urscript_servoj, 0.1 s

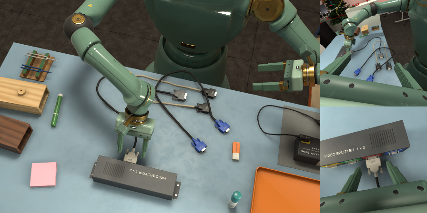R joints 114 16 -96 79 -136 86 40, 705 -49 53, 49 3 -87, 6 -100 0, 64. L joints 45 56 16 118 -87 110 -96, 440 265 232, 10 -92 -37, -90 8 -43, 110. Torso joints 135. Camera 1158 147 1218, -47 -12 -87, -29 96 3
servoj([1.9922, 0.2748, -1.6713, 1.3870, -2.3796, 1.5054, 0.6970]) # right
rq_move(107) # right
servoj([0.7774, 0.9787, 0.2843, 2.0582, -1.5121, 1.9158, -1.6775]) # left
rq_move(0) # left
set_torso([0.135])

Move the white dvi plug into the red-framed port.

servoj([2.0739, 0.3027, -1.6566, 1.4658, -2.3465, 1.5861, 0.6905]) # right
servoj([0.7727, 0.9777, 0.2876, 2.0611, -1.5126, 1.9155, -1.6774]) # left
